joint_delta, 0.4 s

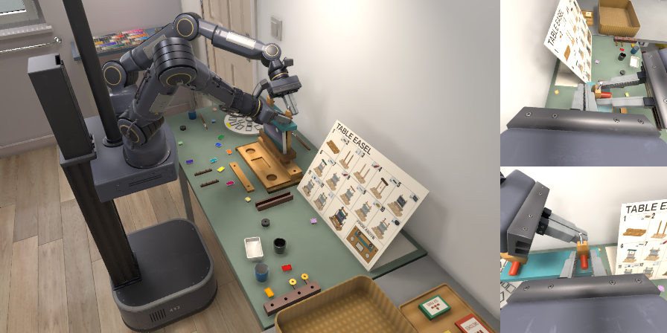R joints 51 25 47 128 28 -31 119, 528 -277 244, 85 -1 -53, -1 -100 0, 25. L joints -33 70 -4 49 37 50 100, 568 -273 257, 1 -77 -64, -100 -1 -1, 2. Torso joints 572. Base. Camera -22 -1257 911, 31 73 -62, 91 -41 -4

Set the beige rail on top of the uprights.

R506493505507496500506500 L502507498486498509503504 B500500500
